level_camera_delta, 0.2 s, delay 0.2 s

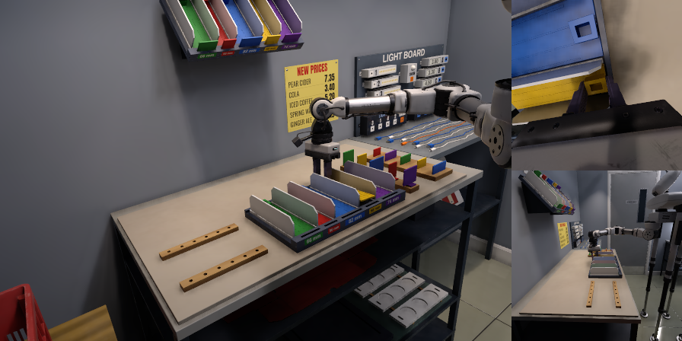R 175 427 996, -2 100 -9, -54 7 84, 34. Base. Camera 484, -3 36 93, 100 9 0

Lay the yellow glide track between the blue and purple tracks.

R500507502505500498466 B500500500
